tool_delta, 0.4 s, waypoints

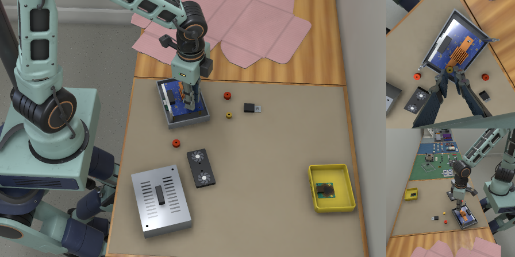R -14 1108 852, 0 100 0, 43 0 90, 15. Base. Camera 1176, -1 82 57, 100 1 0

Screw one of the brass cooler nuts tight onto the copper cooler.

R500501505500500500485 B500500500
